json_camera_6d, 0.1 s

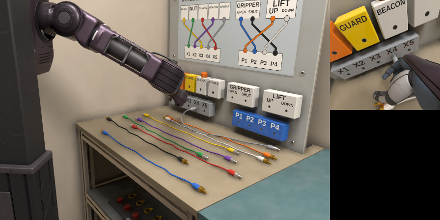R 44 -41 1280, -30 35 88, 93 29 21, 17, tips 13 19 105, 13 60 105, 5 37 62, -9 34 56, -18 33 50. Base. Camera 408, 1 -96 -28
{"arm": {"position": [0.044, -0.041, 1.280], "rotation": [0.186, -0.889, 0.419, 0.934, 0.292, 0.205], "gripper": 0.017, "thumb": [0.013, 0.019, 0.105], "index": [0.013, 0.060, 0.105], "middle": [0.005, 0.037, 0.062], "ring": [-0.009, 0.034, 0.056], "little": [-0.018, 0.033, 0.050]}, "base": [0.000, 0.000, 0.000]}

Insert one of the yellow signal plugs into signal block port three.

{"arm": {"position": [0.013, -0.033, 1.286], "rotation": [-0.069, -0.899, 0.433, 0.922, 0.109, 0.372], "gripper": 0.017, "thumb": [0.013, 0.019, 0.105], "index": [0.013, 0.061, 0.105], "middle": [0.005, 0.037, 0.062], "ring": [-0.009, 0.034, 0.056], "little": [-0.018, 0.033, 0.050]}, "base": [0.000, 0.000, 0.000]}
